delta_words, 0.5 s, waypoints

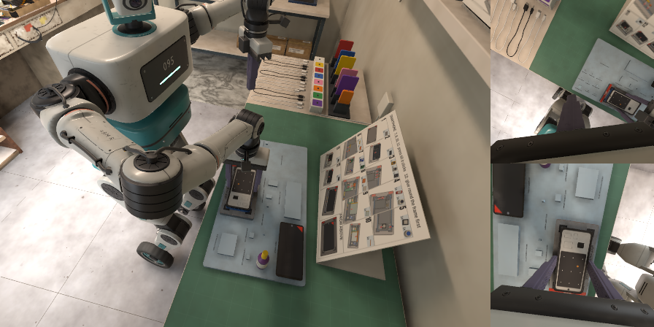R 33 657 461, 0 100 0, -98 0 18, 76. L 49 463 732, 0 100 0, 43 0 -90, 0. Base. Camera 1505, 5 77 64, 100 -6 0

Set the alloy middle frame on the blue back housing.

R down 2 near 1 open 15 L right 0 open 1 B500500500
